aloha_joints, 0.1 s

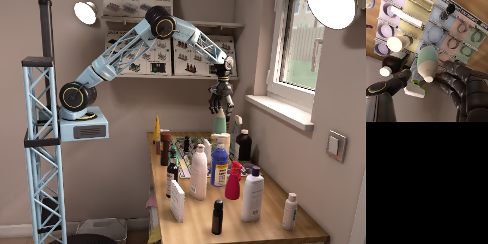R joints 25 44 39 84 -28 58 -80, 838 4 274, 8 4 -100, -15 99 3, 74, tips 0 -49 176, 30 48 178, 0 48 178, -30 48 178. Torso joints 571. Camera -28 -1454 644, 38 89 -25, 92 -38 4
[0.436, 0.765, 0.679, 1.464, -0.495, 1.006, -1.388, 0.49, 0.000, -0.049, 0.176, 0.030, 0.048, 0.178, 0.000, 0.048, 0.178, -0.030, 0.048, 0.178, 0.571]

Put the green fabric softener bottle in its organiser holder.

[0.409, 0.746, 0.637, 1.471, -0.470, 1.005, -1.251, 0.49, 0.000, -0.049, 0.176, 0.030, 0.048, 0.178, 0.000, 0.048, 0.178, -0.030, 0.047, 0.178, 0.571]
